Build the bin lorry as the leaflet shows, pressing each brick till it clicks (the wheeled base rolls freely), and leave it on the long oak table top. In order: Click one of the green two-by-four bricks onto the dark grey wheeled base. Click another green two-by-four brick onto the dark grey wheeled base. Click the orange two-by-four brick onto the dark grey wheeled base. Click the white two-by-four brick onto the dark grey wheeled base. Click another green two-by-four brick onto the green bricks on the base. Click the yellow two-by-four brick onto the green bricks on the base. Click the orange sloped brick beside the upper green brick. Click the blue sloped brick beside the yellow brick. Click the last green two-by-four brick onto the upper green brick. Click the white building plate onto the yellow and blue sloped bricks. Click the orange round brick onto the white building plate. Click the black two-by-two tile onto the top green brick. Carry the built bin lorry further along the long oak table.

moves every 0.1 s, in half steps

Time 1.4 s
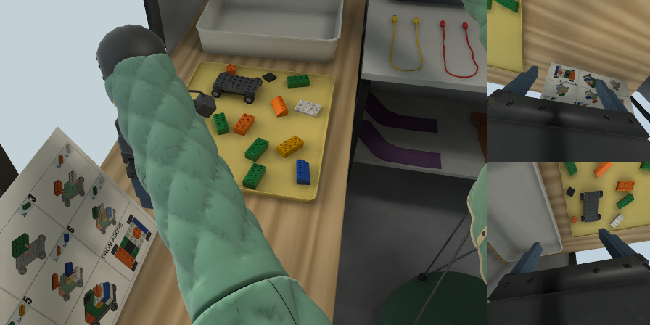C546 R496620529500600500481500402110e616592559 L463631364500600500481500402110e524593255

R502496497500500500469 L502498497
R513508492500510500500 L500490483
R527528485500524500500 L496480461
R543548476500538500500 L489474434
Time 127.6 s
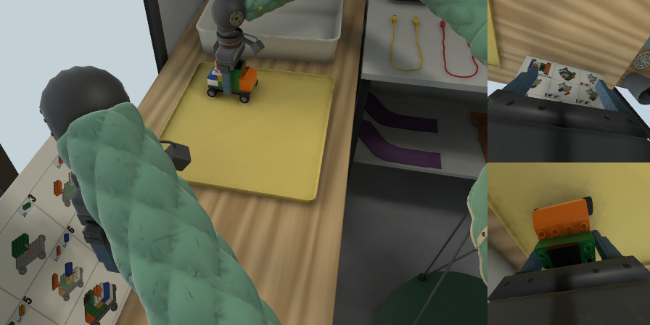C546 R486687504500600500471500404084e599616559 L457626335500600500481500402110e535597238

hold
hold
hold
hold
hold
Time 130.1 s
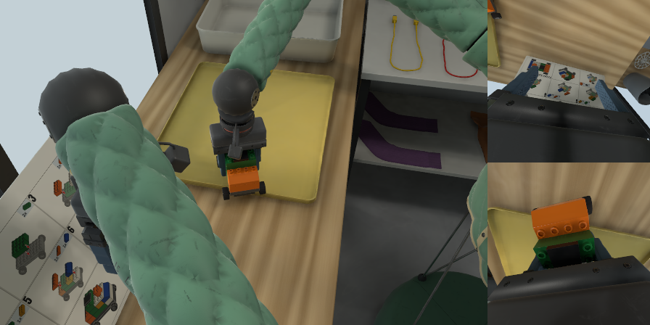C546 R492680412500600501402500481064e556596518 L457626334500600500481500402110e535597238

R509498395500536500500e442492414
R509500395500536500500e445494414
R509502399499536502500e450496414
R509502406499532502500e456498419
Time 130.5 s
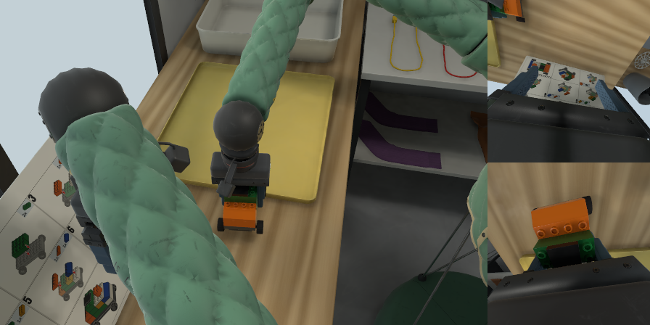C546 R494681388500600501401500510064e546592500 L457626334500600500481500402110e535597238

R506504424497526501500e464502429
R506504446498520499500
R504502469500512500500
hold
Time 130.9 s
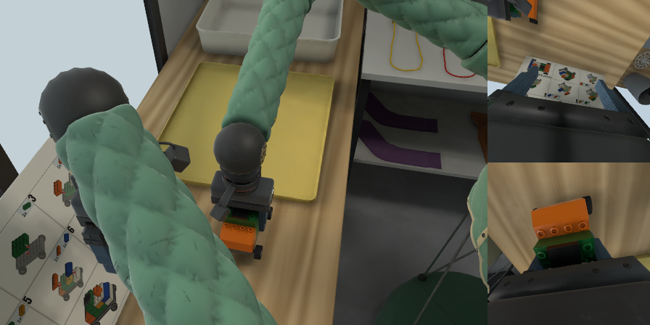C546 R495683377500600501403500523064e541591489 L457626334500600500481500402110e535597238

hold
hold
hold
R502498501
hold
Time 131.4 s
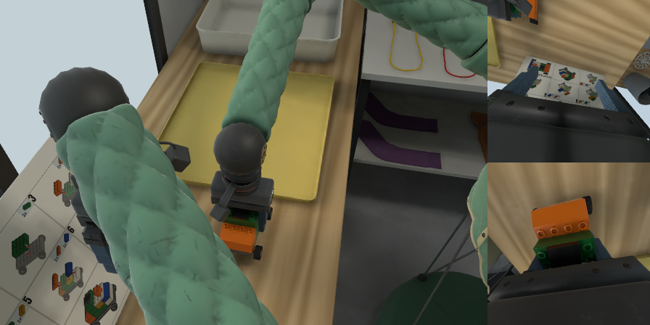C546 R495683377500600501403500523064e541591489 L457626334500600500481500402110e535597238

R502498504
hold
hold
hold
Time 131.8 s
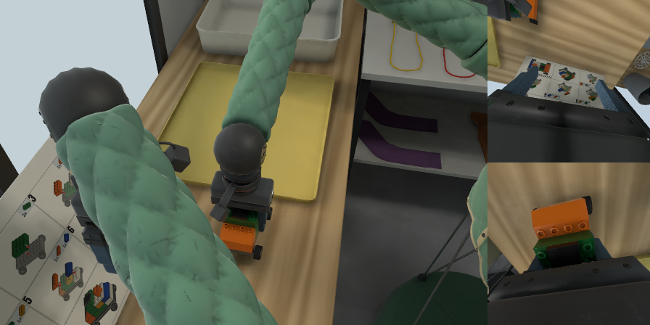C546 R495683377500600501403500523064e541591489 L457626334500600500481500402110e535597238

R502512501
R503528502
R503526502
R502514501
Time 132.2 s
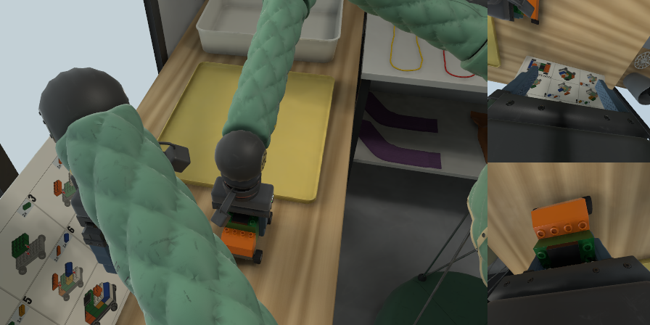C546 R495688377500600501403500523064e540593489 L457626334500600500481500402110e535597238

R503504499499500502500
hold
hold
hold
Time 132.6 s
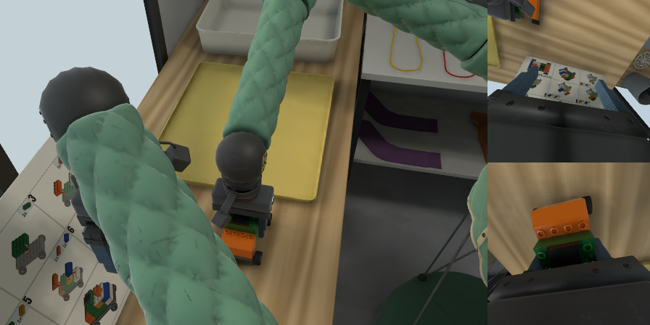C546 R494688377500600500403500523064e540594489 L457626334500600500481500402110e535597238

R503502502500500500523
hold
hold
hold
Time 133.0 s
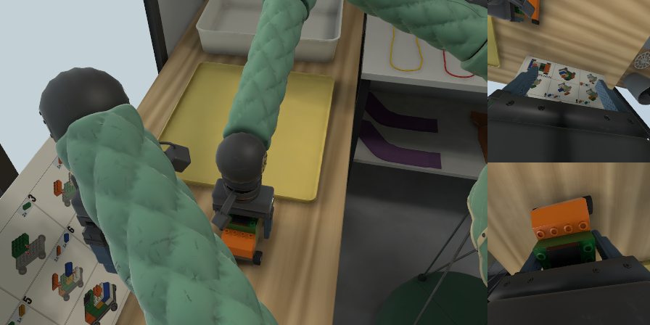C546 R495689377500600500403500523087e540594489 L457626334500600500481500402110e535597238

R502490501
R503466499
R502438501
R502412501e513468499
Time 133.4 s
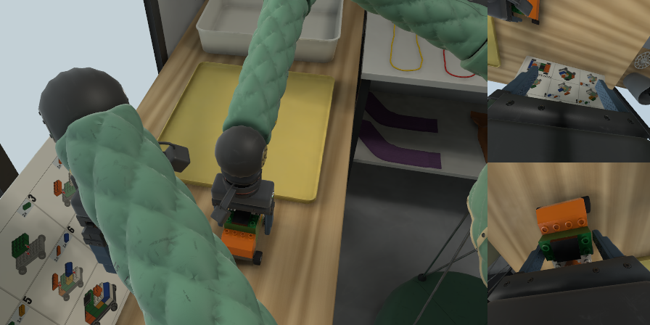C546 R495683377500600500403500523087e541591489 L457626334500600500481500402110e535597238

R502396501e517460497
R502392501e517462497
R502404501e514472497
R502426501
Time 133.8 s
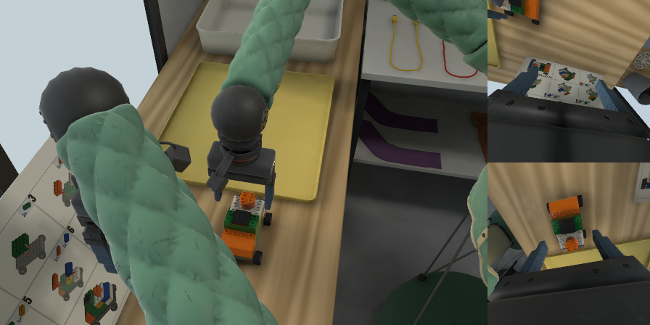C546 R495662377500600500403500523087e546581490 L457626334500600500481500402110e535597238

R503448502
R502472501
hold
hold
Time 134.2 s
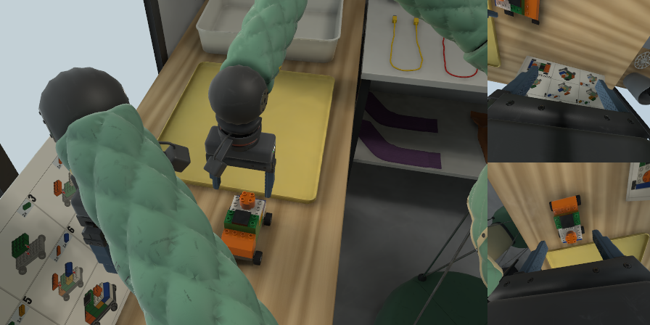C546 R495655377500600500403500523087e548579490 L457626334500600500481500402110e535597238

hold
hold
hold
hold
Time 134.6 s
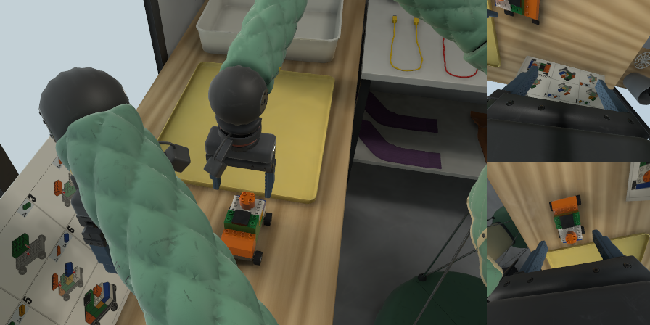C546 R495655377500600500403500523087e548579490 L457626334500600500481500402110e535597238

hold
hold
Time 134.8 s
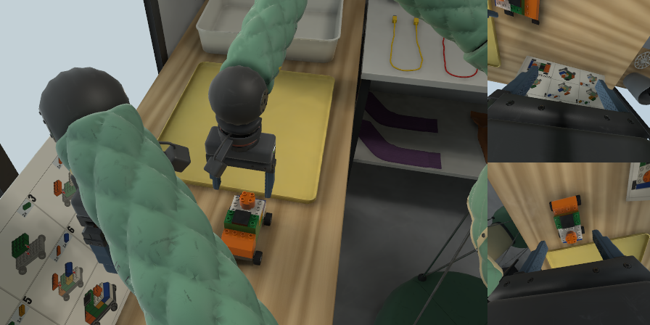C546 R495655377500600500403500523087e548579490 L457626334500600500481500402110e535597238

hold
hold
hold
R503496502
done
